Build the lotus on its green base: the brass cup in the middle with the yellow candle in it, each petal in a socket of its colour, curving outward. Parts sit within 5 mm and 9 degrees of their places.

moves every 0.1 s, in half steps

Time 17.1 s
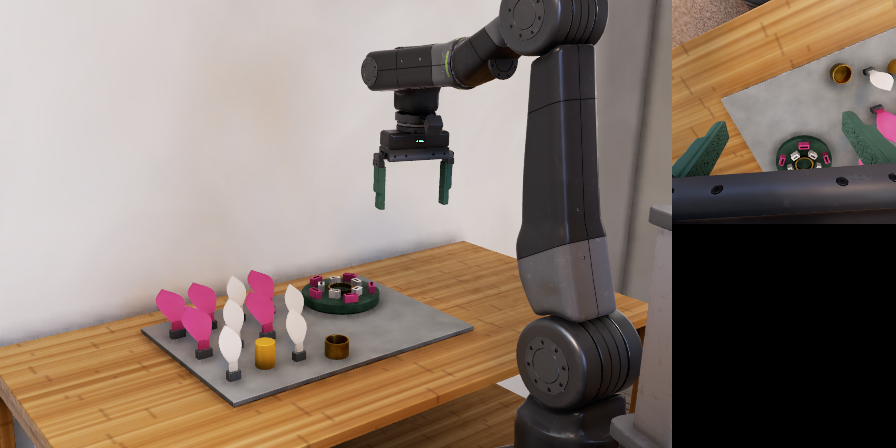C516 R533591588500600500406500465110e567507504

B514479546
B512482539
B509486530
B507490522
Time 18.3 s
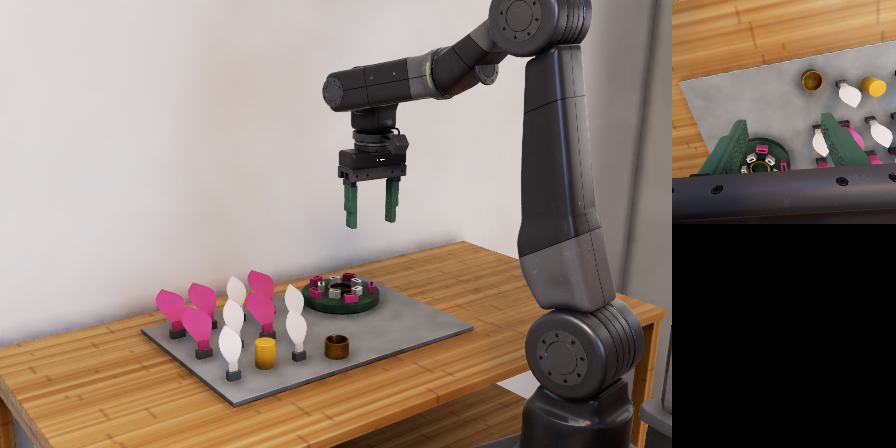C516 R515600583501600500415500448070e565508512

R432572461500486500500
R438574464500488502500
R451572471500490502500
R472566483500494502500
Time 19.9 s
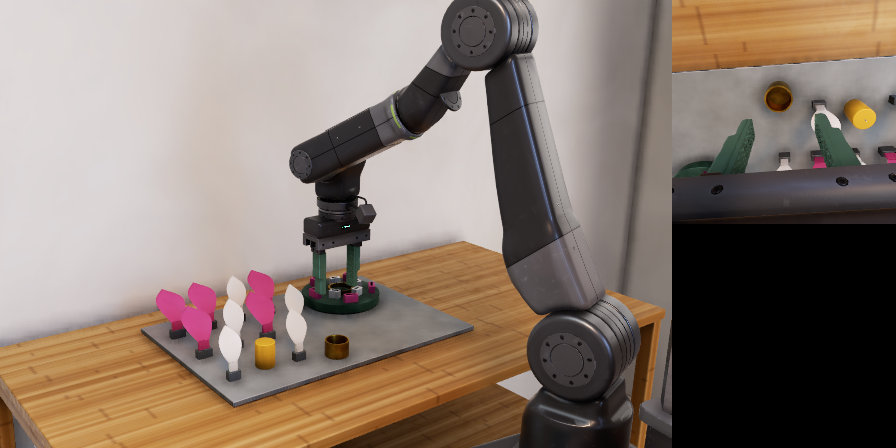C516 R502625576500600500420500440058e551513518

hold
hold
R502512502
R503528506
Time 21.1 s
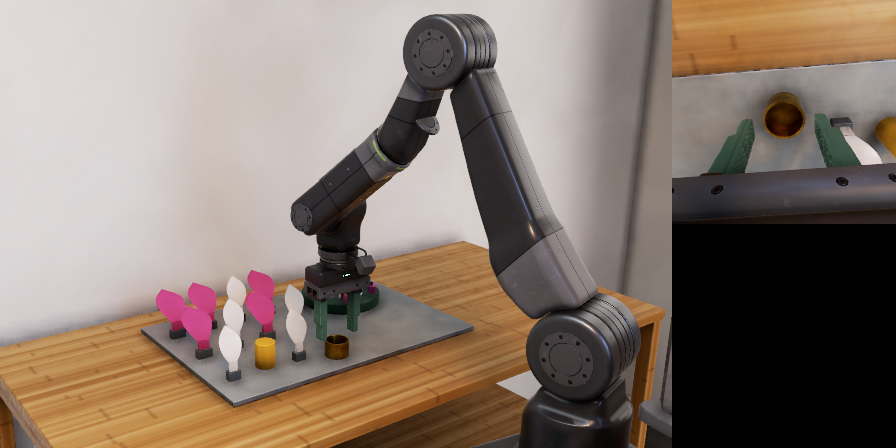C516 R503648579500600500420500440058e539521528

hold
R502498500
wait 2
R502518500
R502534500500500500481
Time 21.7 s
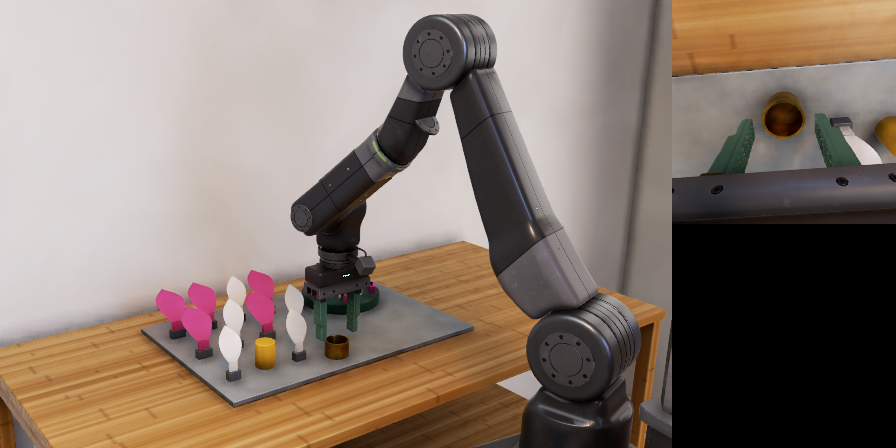C516 R503649579500600500420500440058e539521529

R502528500
hold
hold
hold
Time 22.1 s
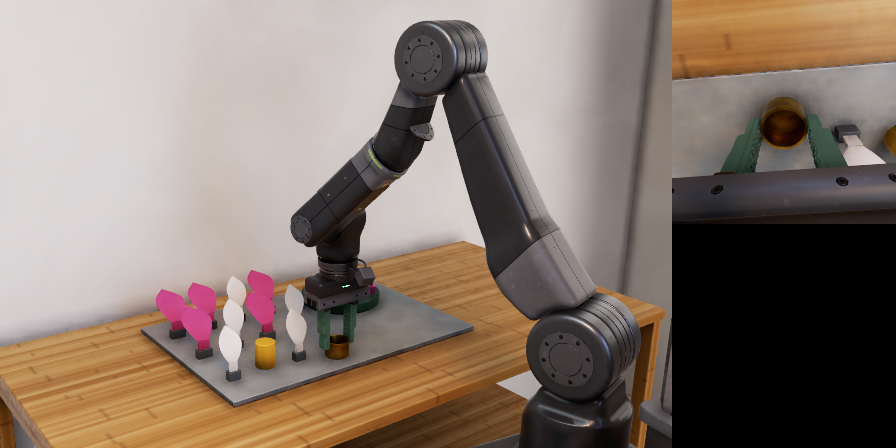C516 R503653579500600500420500440043e537523531

hold
R502496498
R502484500
R502468504
R503452526
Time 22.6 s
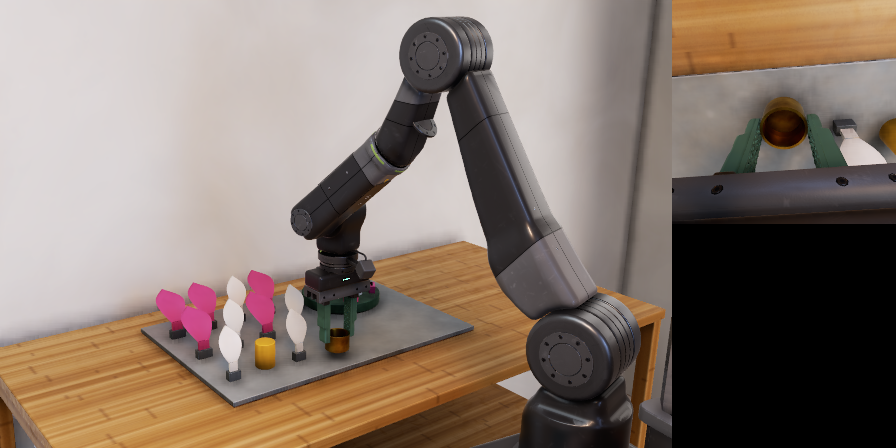C516 R503648580500600500420500440043e538522530

R506442554
R507452584
R507466604
R506482612
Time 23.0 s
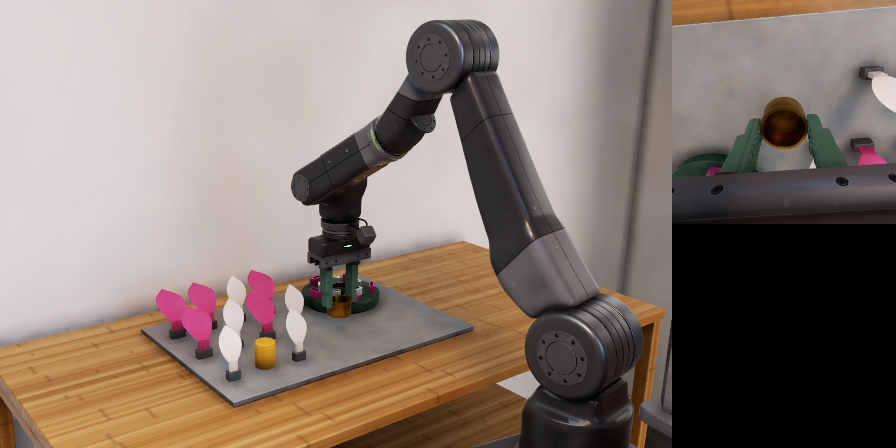C516 R504640599500600500420500440043e541523535

R506488614
R508494614
R508498614
R506500614
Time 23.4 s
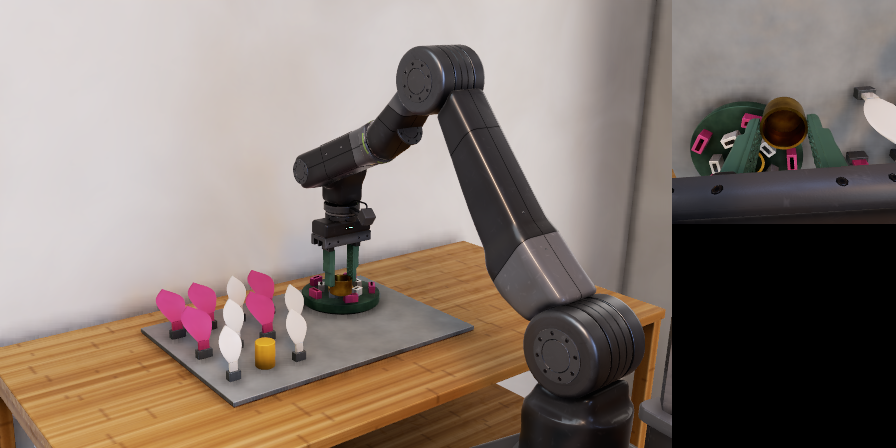C516 R505639621500600499420500440043e539532550

R506502612
R506506600
R506510582
R503512550
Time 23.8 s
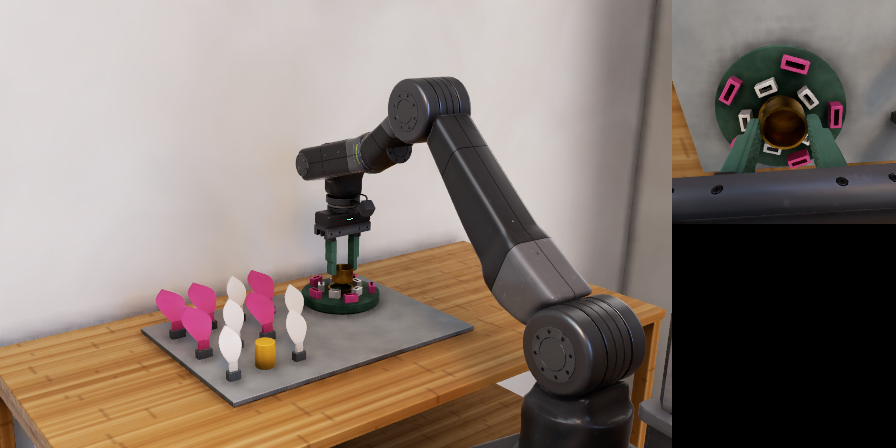C516 R506641645500600500420500440043e537545564

R502512522
R500508504
hold
hold
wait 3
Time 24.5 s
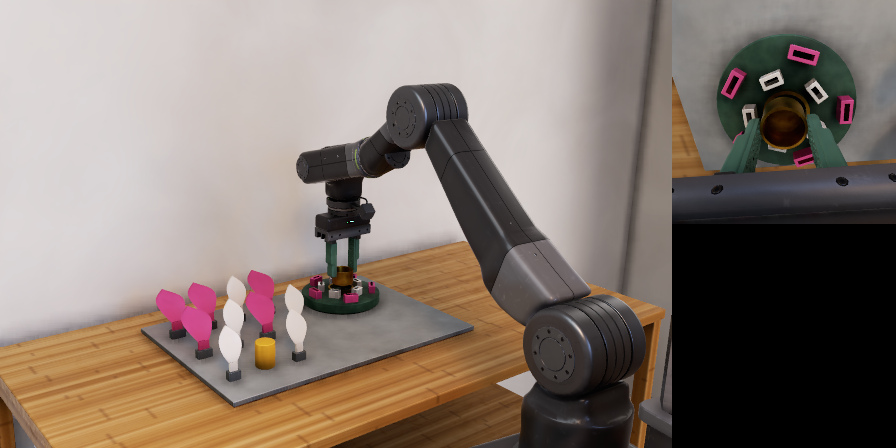C516 R506643646500600500420500440043e537548566

R500496498
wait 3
R500504498502500500500
R498510496
R498514496
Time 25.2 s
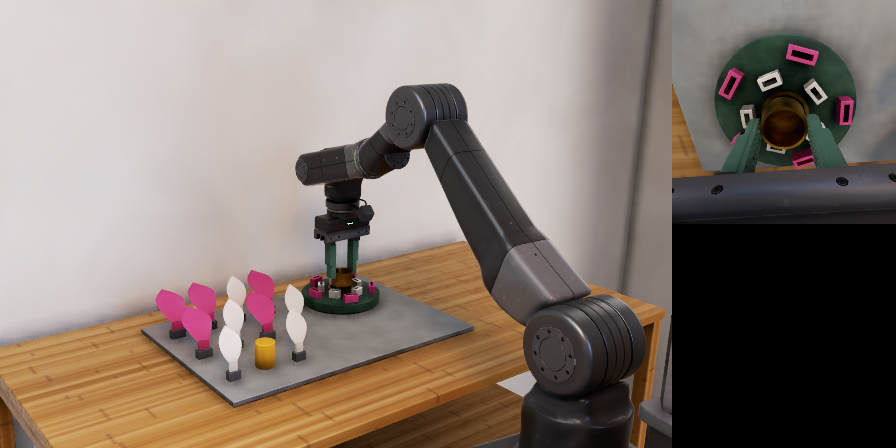C516 R505644646500600501420501440043e537548566

R500512498
R500512500
R502512498
R502508498
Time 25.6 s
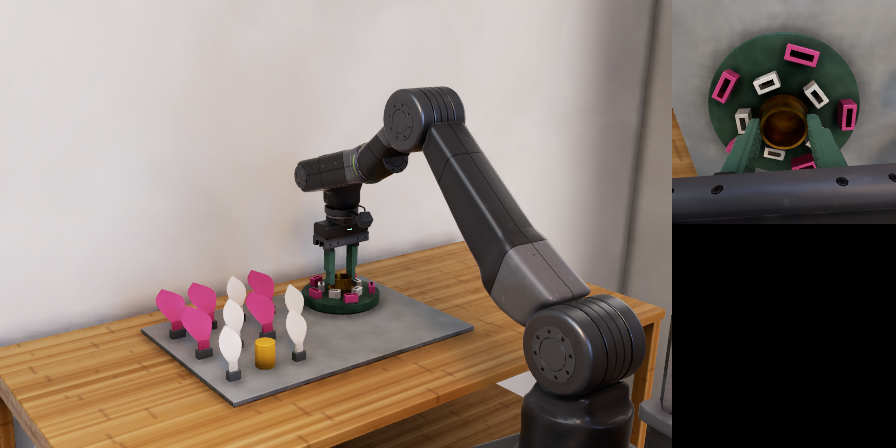C516 R505647646500600501420501440043e536550567

hold
hold
R502500498500500500510
R502500498500500500509
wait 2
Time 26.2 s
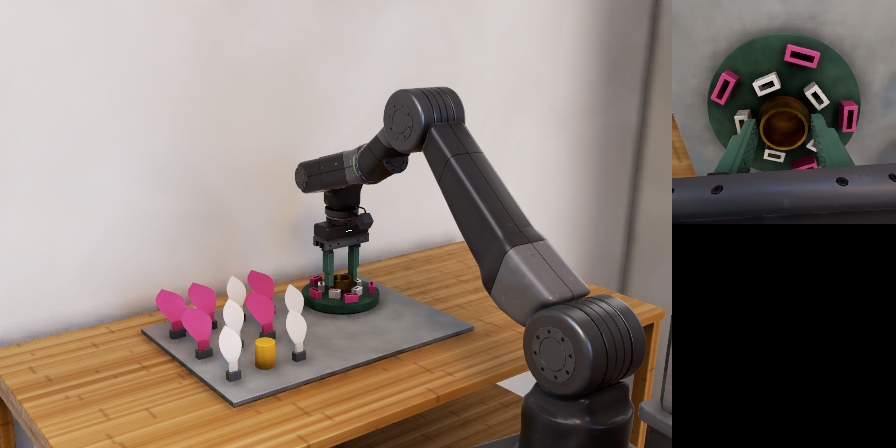C516 R505648646500600501420501440053e536550567

R500498500
hold
R500490498
R502476498
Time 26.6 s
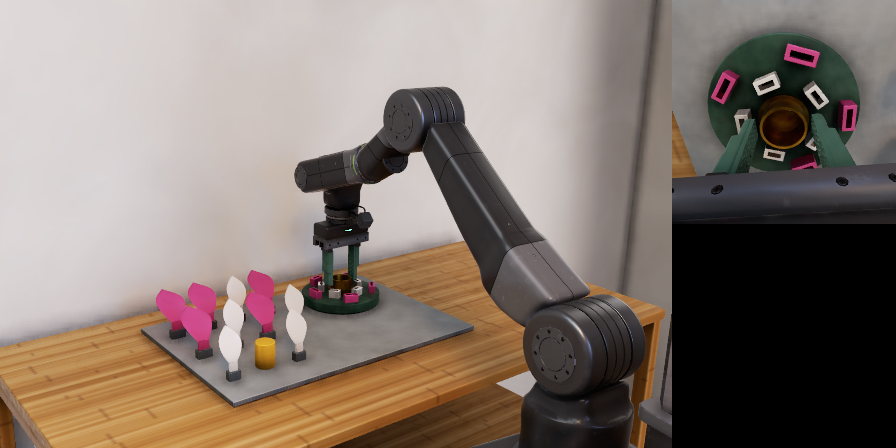C516 R505646646500600501420501440052e536550567

R499456492502498500500
R494436481500496500500
R483430455500492500500
R470438429500488500500
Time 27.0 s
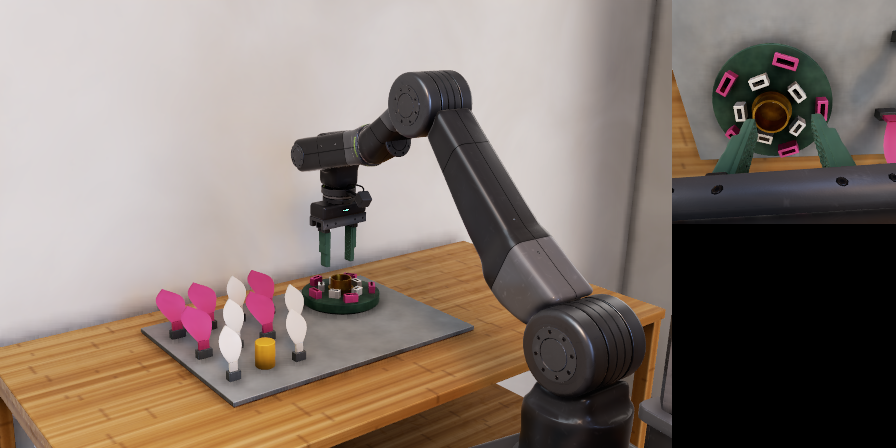C516 R502634639500600501423501437052e537543561

R462452403500482500500
R457468394500480500500
R455480392500480500497
R454490390498480500497
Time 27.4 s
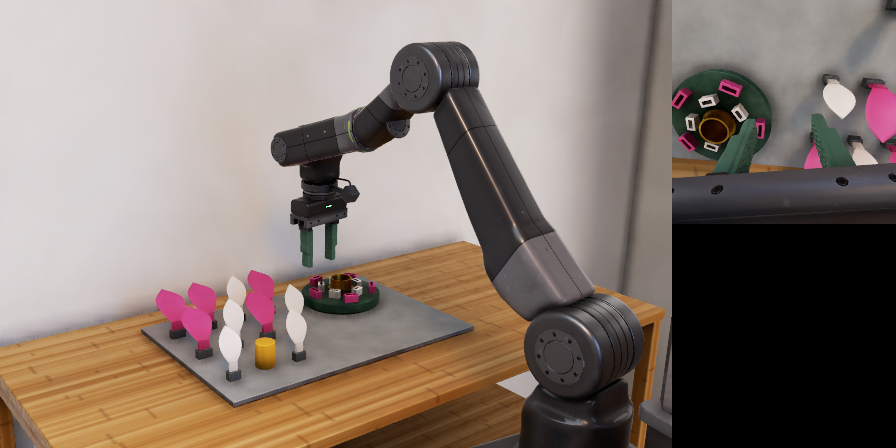C516 R493628617500600502433501426052e537531546

R456494390498480500500
R456498390498480500500
R454502390498480500500
R454508390500480500500
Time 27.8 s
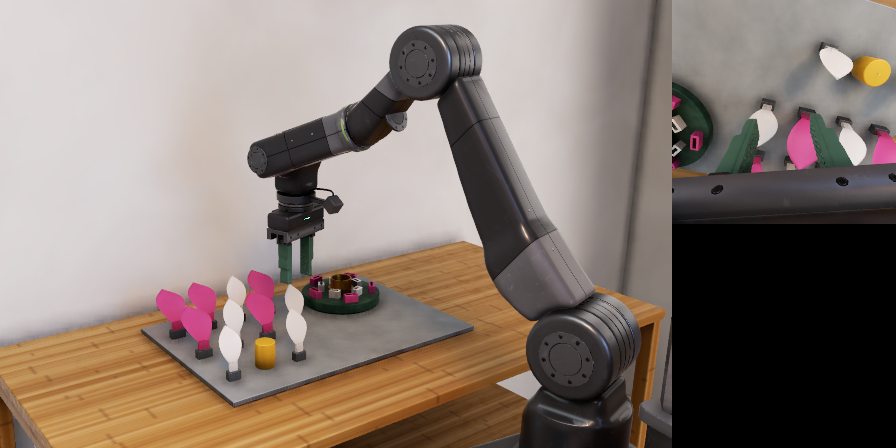C516 R484628596500600501443501418049e535525532

R456516390500480500500
R457524392498480502500
R462538405498482500500
R470552427498486500500
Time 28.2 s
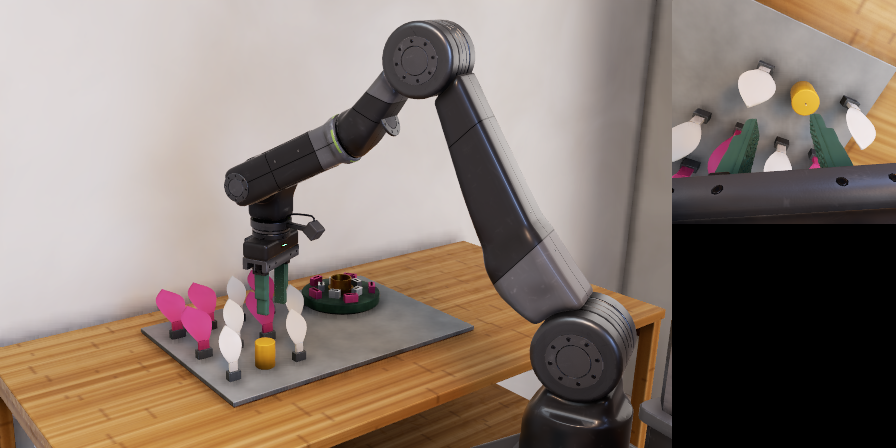C516 R473635571500600501457501410049e532523522

R481556452498492500500
R494546477
R499526492500498502500
R502510500
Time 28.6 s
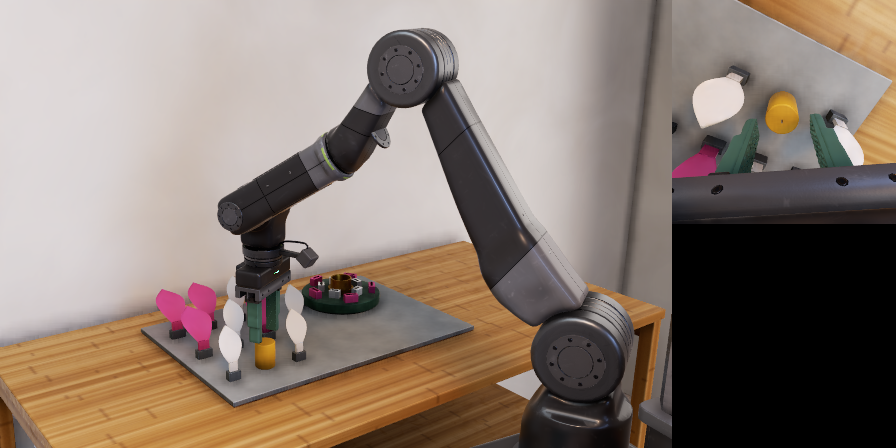C516 R471643567500600500459500409049e527525521

hold
R502498500
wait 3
R504498502
hold
R504498500
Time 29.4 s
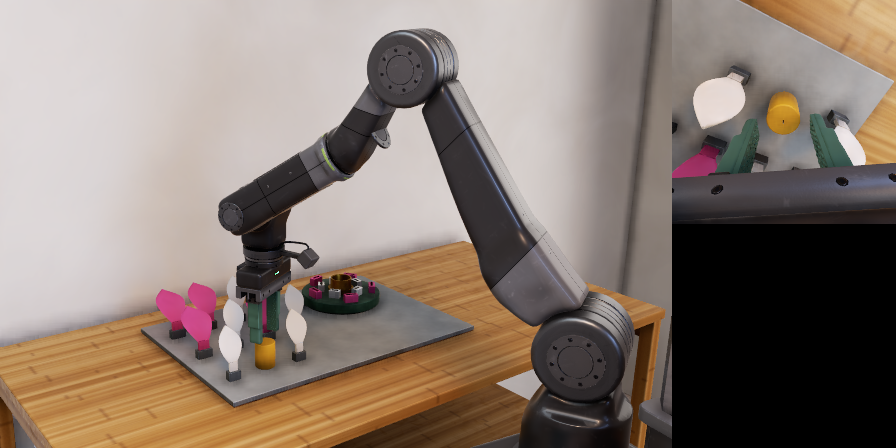C516 R471644567500600500460500409049e526526522

hold
hold
R502514500
R504530500
R504532500
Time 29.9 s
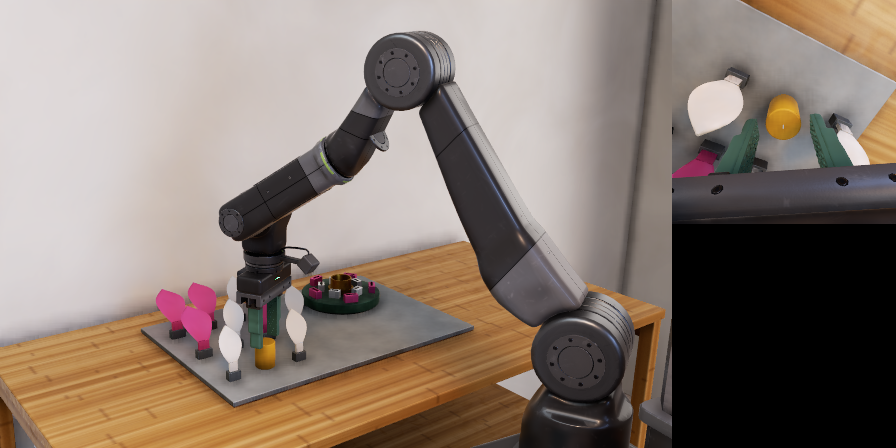C516 R472646567500600500460500409049e525527522

R502522500500500500482
R502510500
hold
R504498500
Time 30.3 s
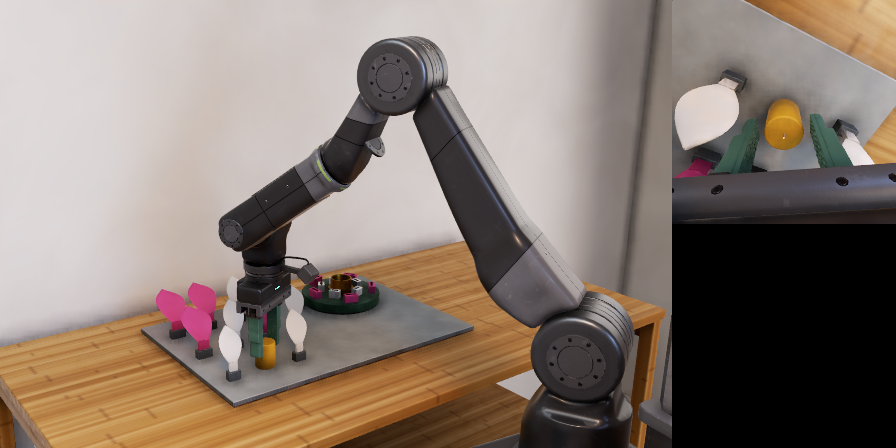C516 R472650567500600500460500409049e523528523

hold
hold
R502496500
R502484500
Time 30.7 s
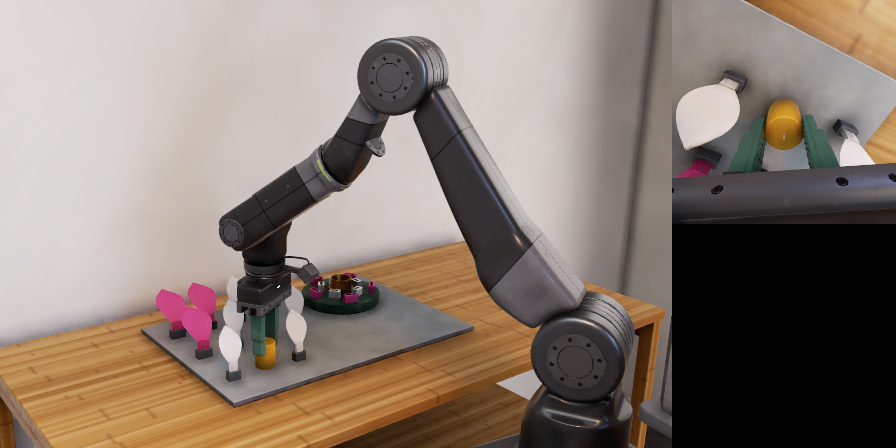C516 R472650567500600500460500409034e523528523

R504464500
R507432507
R510408519
R520400540
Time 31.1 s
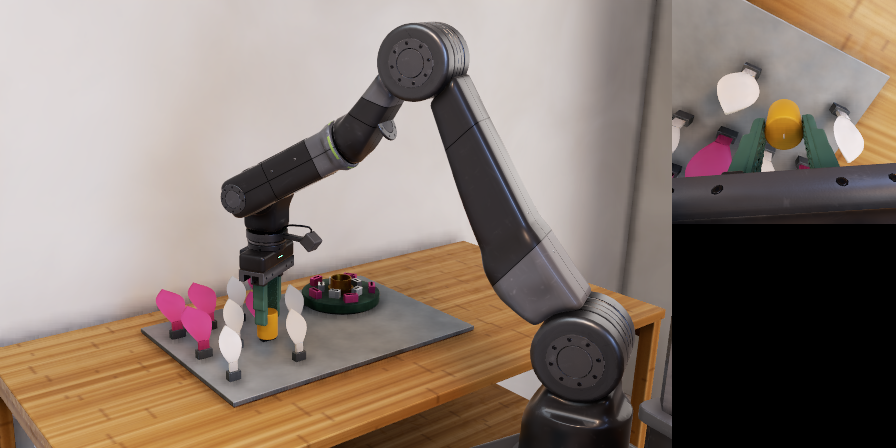C516 R473635570500600500460500408034e530523521

R531410563
R539432584
R545454600
R547476608
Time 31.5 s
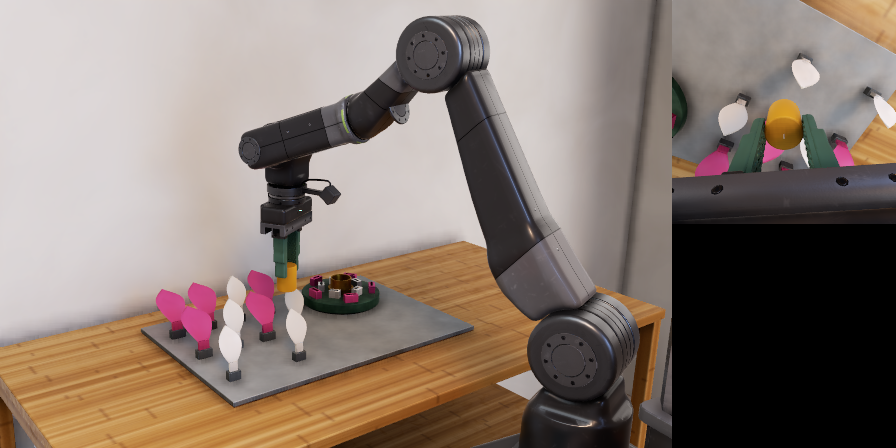C516 R480622587500600500460500408034e537521526

R550490609
R550498609
R550500611
R550502611
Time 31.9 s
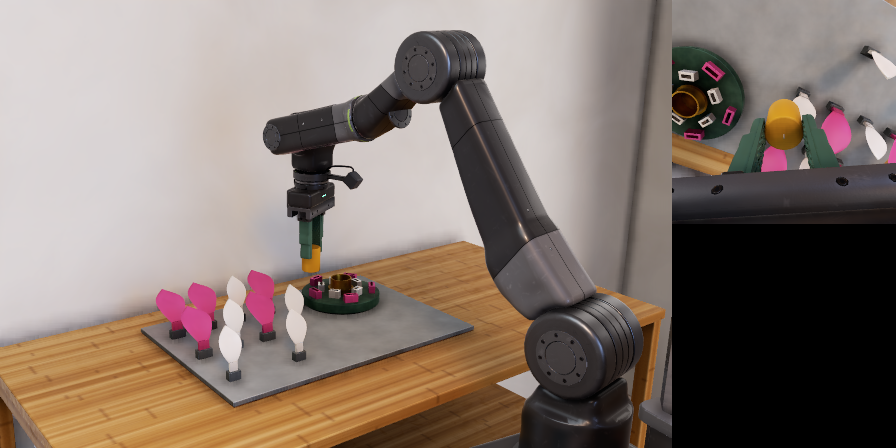C516 R492621614500600500460500409034e538527540

R550506609
R549512607
R547522606
R542538594
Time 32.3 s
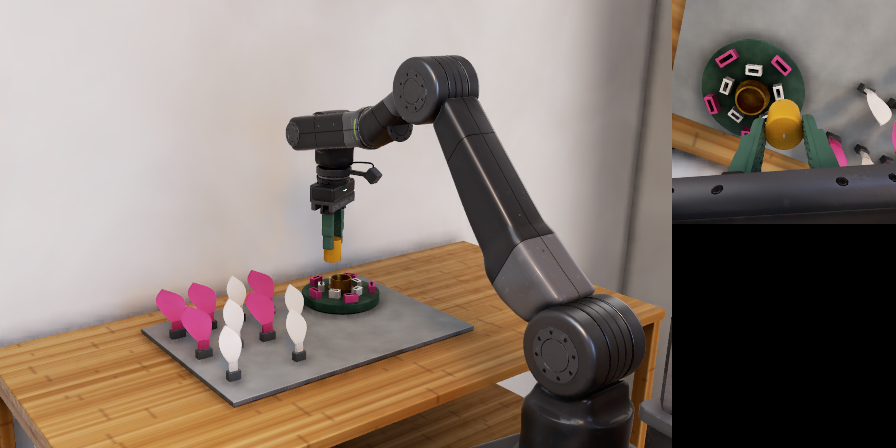C516 R502625637500600500460500409034e538537555

R534550575
R521548544
R510536517
R502518500
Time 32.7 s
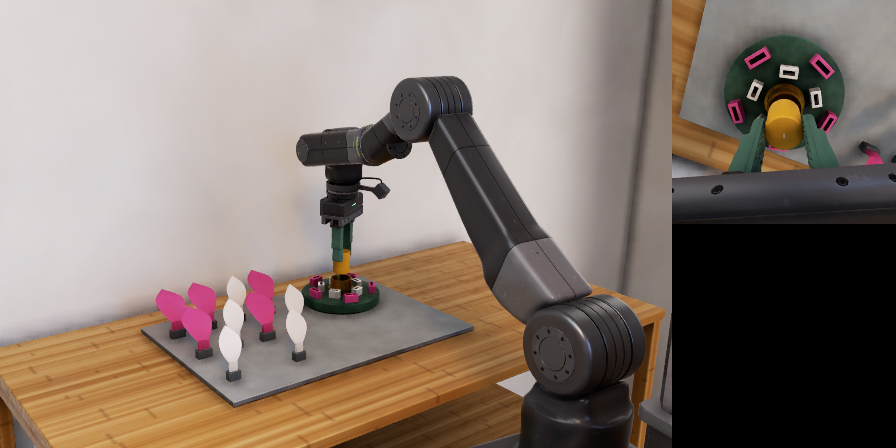C516 R505634646500600500460500409034e538545564

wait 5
R500498498
hold
hold
hold
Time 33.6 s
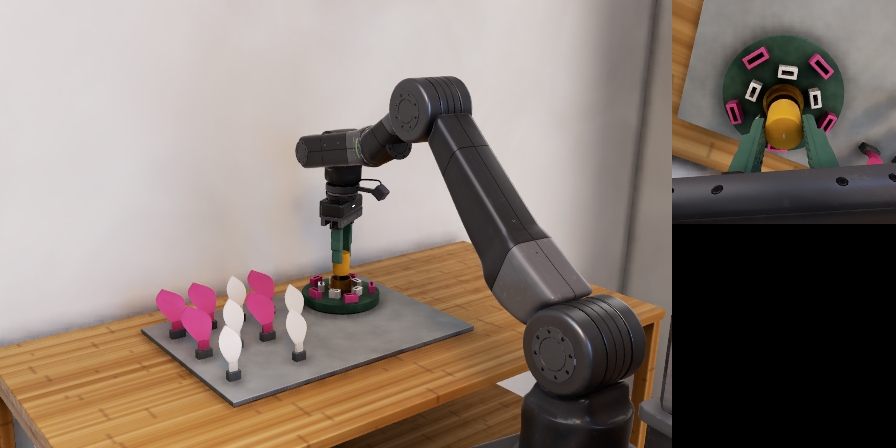C516 R505635645500600500460500409034e538545564

R500506498
R500512500500500498500
R500516500
R502518498
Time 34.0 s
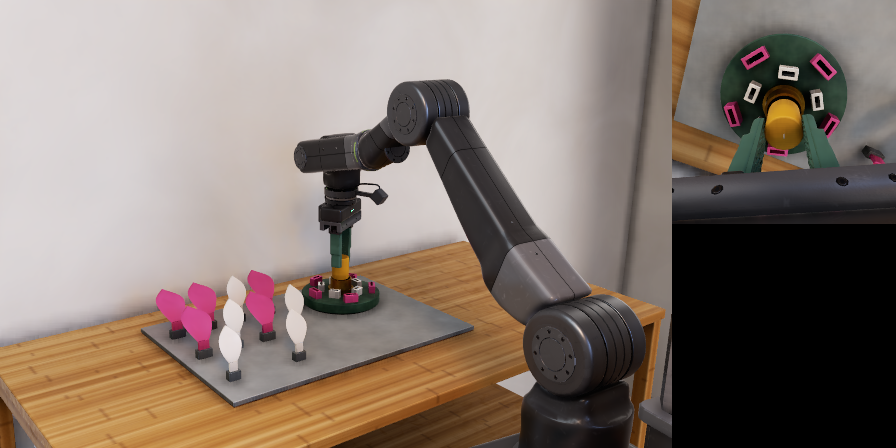C516 R505637646501600500460500409034e537547565

R502524498
R502526498
R500522500
R502514498
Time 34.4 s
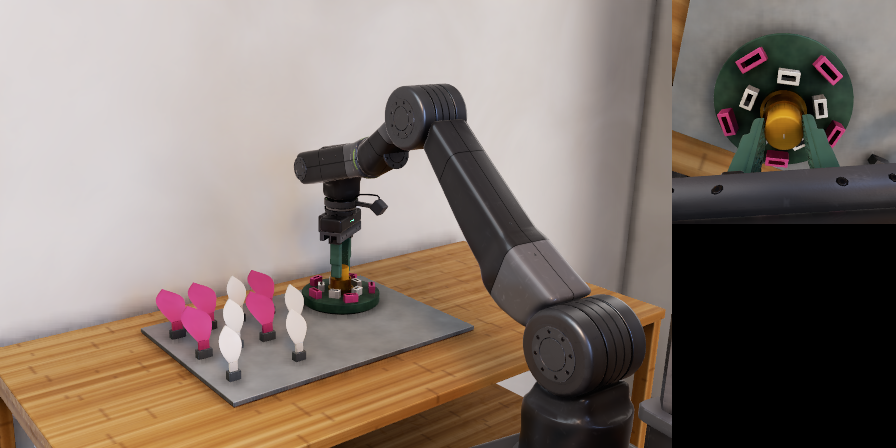C516 R505643646501600500460500409034e536548566

R502508498
hold
hold
R500500500500500500510
hold
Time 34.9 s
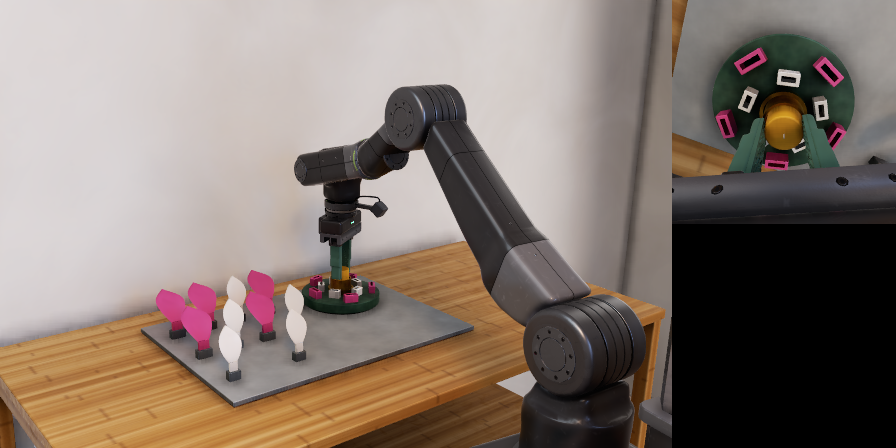C516 R505644646501600500460500409034e536549566

R502500498
hold
hold
hold
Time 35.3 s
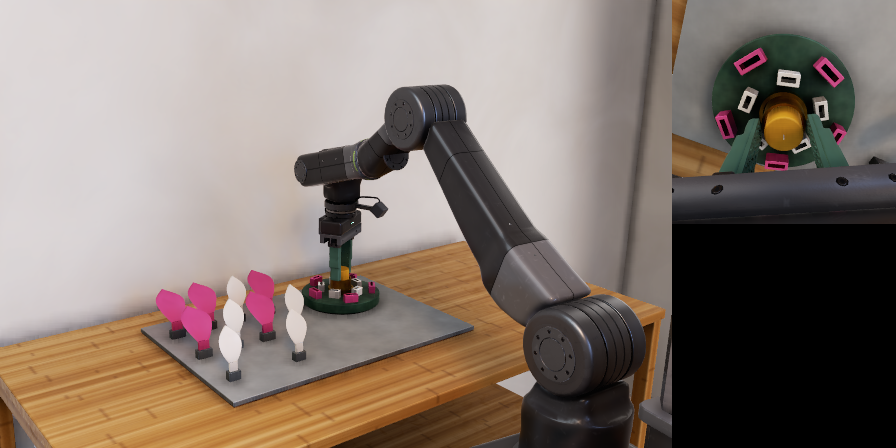C516 R505644646501600500460500409044e536549566

R500488498
R500472498
R495454488500504500500
R487442471500512500500
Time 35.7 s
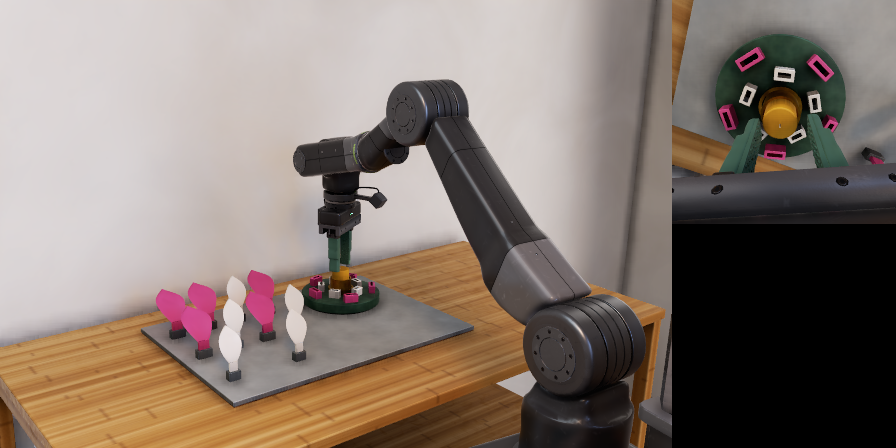C516 R505639645501600500459500409044e537547565

R470446443500522502500
R453462412500532502500
R441480394500540500505
R436492388500542500500
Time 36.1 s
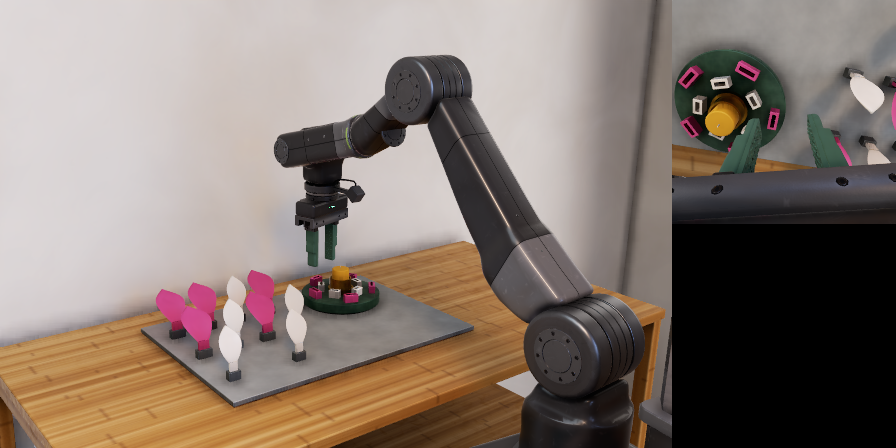C516 R495631628500600500439500421044e535536552

R439508392500540500500
R448522403500538500500
R463532429498528500500
R480534462498514502500
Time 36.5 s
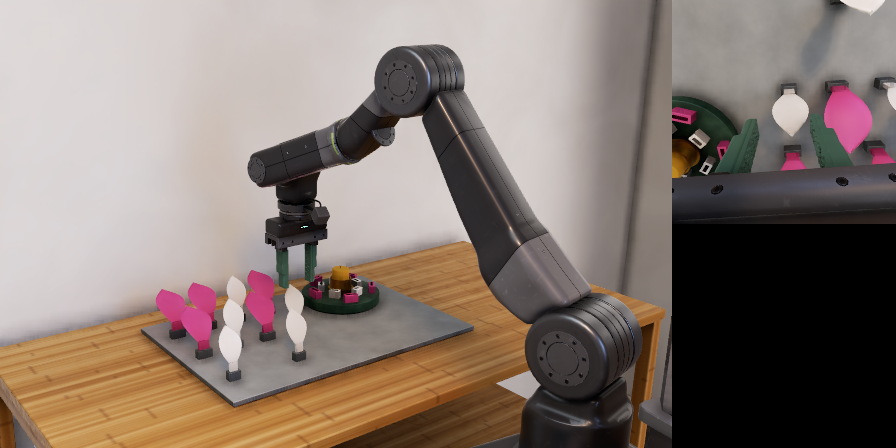C516 R483636607500600500420500440049e531532542

R495528486
R502512496500502500500
hold
hold
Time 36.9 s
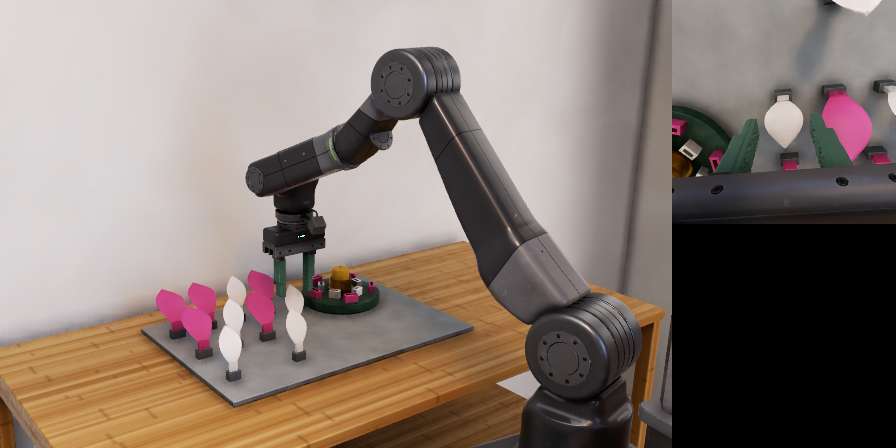C516 R483639606500600500419500441049e530533542

hold
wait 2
R504498502
hold
hold
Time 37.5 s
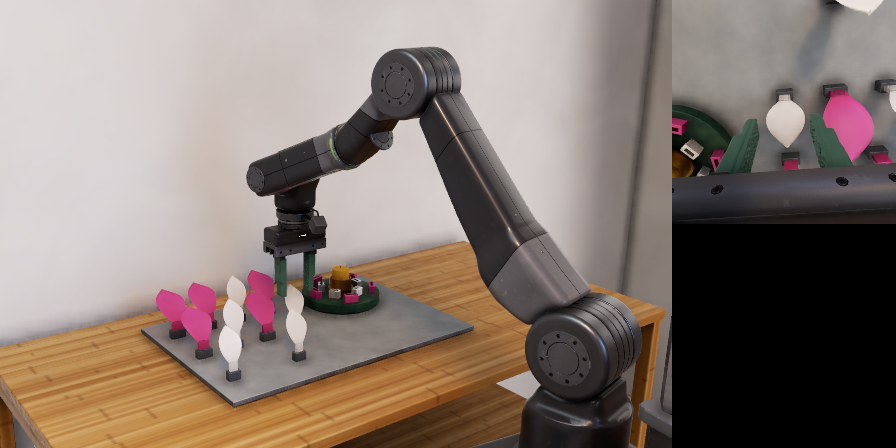C516 R483639607500600500419500441049e530533542

hold
R502516498
R500534498
R500536498
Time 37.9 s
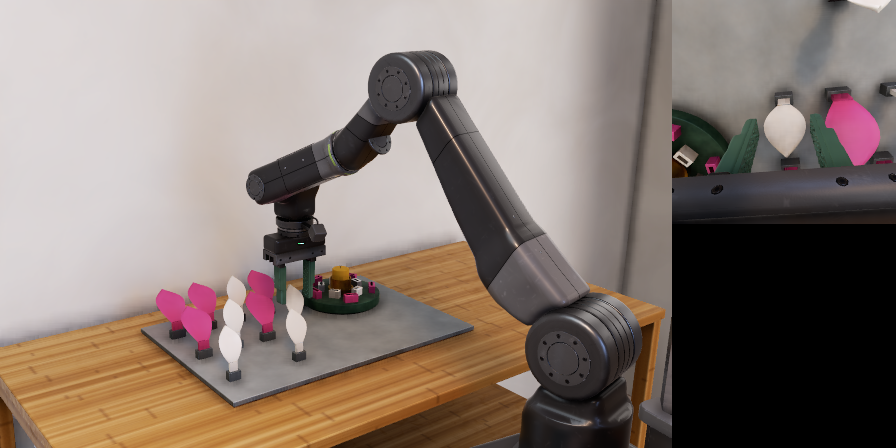C516 R483643607500600500419500441049e529534543

R502526498500498502479
R504512498
R502502500500500500500
R502498500
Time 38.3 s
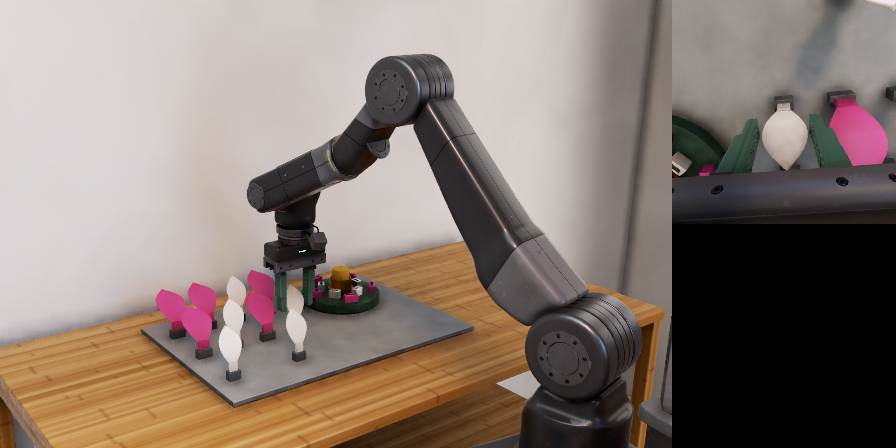C516 R483646606500600500419500441040e528535544

hold
hold
R502496498
R502484498
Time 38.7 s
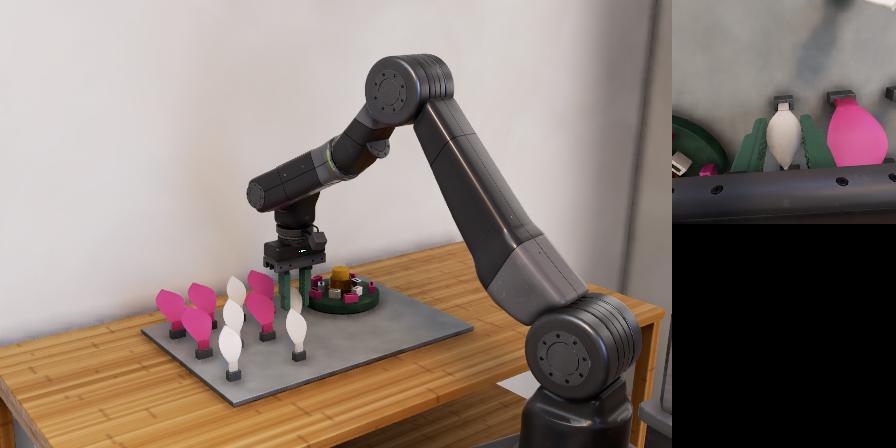C516 R483646606500600500419500441031e528535544

R502468500
R504442502500502500500
R509422507500508500500
R518410522500524502500
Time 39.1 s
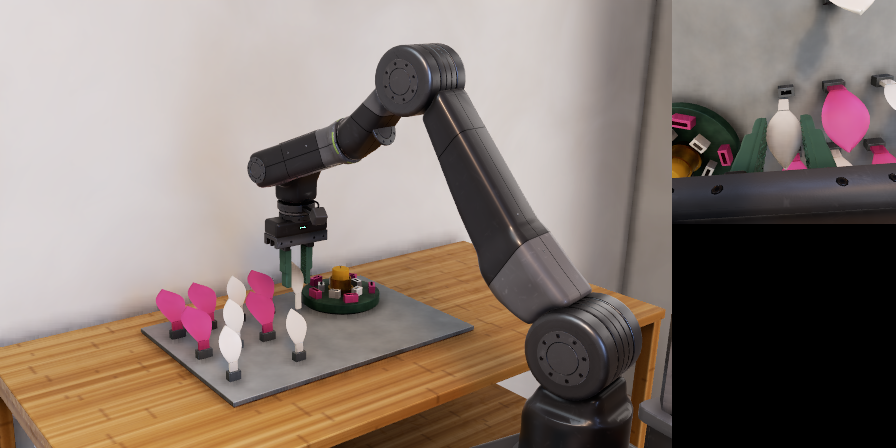C516 R484632608500600500417500445031e531531541

R530408541500540502500
R545424562502560500500
R556444579502578500500
R561468586502586500500
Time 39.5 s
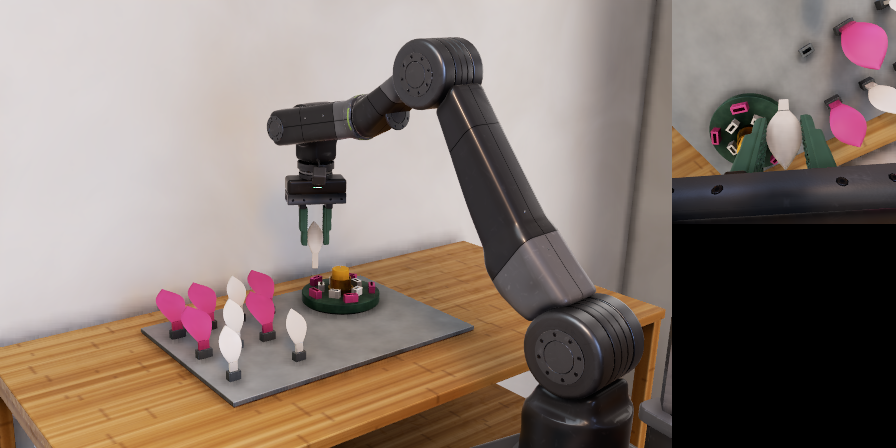C516 R492619620500600501402500483031e538529544

R566486590502588500500
R566500590502588500500
R563510588504588500500
R561526582504584500500
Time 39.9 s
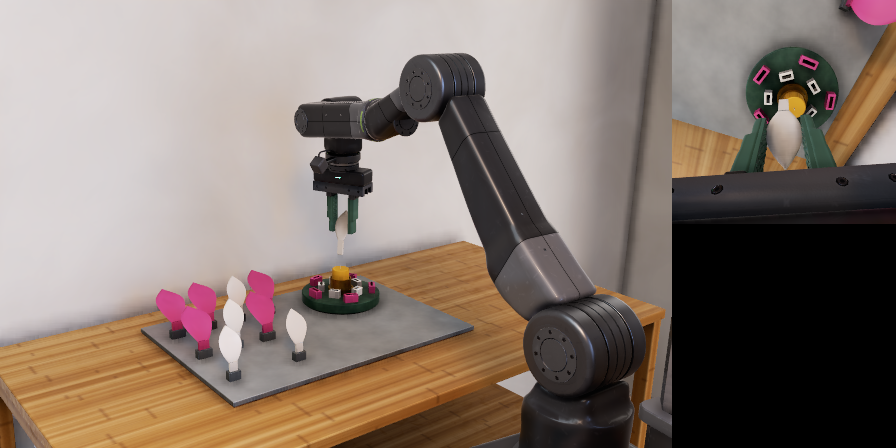C516 R507619642501600503416500554031e541536556

R554540573502574500500
R540556554502556498500
R526564536502536498500
R514554517502518500500
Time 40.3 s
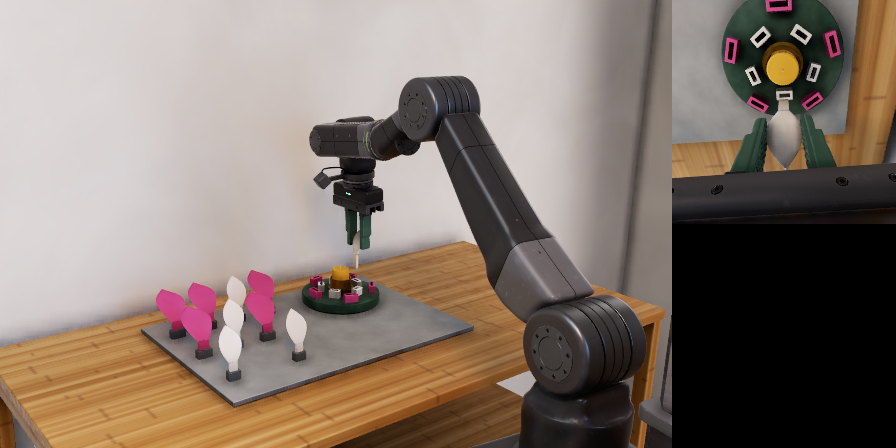C516 R515631653503600502441500581031e542545566

R507536505
R500516498
R500506496
hold
